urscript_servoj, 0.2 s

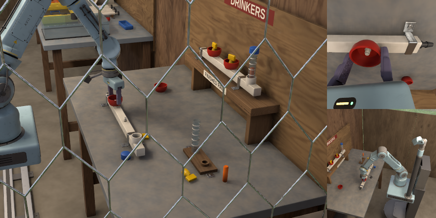R joints -33 35 -21 118 15 35 -27, 487 127 68, 1 0 -100, -22 97 -1, 57. Torso joints 497. Base. Camera 151 -1421 787, 30 84 -44, 94 -33 1
servoj([-0.5797, 0.6114, -0.3745, 2.0622, 0.2570, 0.6127, -0.4756])
rq_move(52)
set_torso([0.497])
set_base([0.000, 0.000, 0.0000])

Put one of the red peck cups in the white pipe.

rq_move(17)
set_base([0.000, 0.000, -0.0001])
